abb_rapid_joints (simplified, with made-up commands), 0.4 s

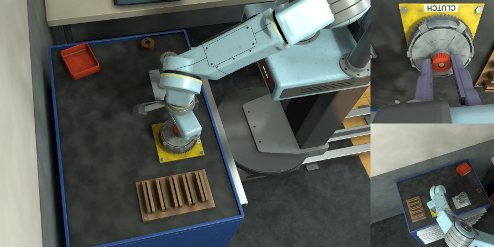R joints -68 53 -51 101 34 62 144, 490 295 64, 0 -1 -100, -22 98 -1, 24. Torso joints 541. Camera 653 800 935, -18 -49 -85, -97 23 7
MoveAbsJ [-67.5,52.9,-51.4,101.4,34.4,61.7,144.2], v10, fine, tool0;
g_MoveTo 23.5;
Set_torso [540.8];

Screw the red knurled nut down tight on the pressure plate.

MoveAbsJ [-67.4,52.8,-51.3,101.4,34.3,61.6,143.8], v10, fine, tool0;
g_MoveTo 42.7;
